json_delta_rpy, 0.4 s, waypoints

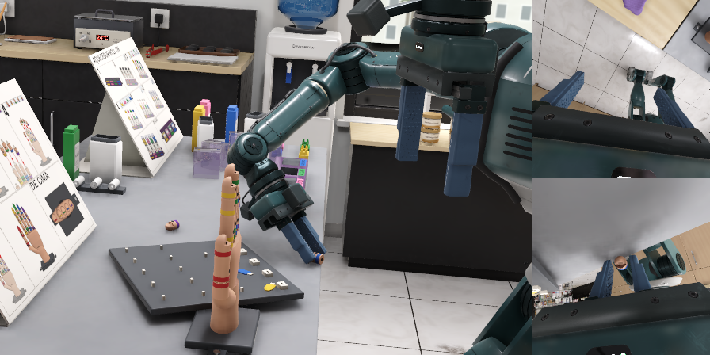R 314 -254 17, -51 50 -70, -71 -71 1, 27. L 379 340 332, 0 0 -100, 0 -100 0, 110. Base. Camera 684 1033 512, -20 -94 -27, -98 19 7

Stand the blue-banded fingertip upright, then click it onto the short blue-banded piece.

{"right": {"position": {"x": 0.1, "y": -0.2, "z": 0.1}, "grip": 0.00}}
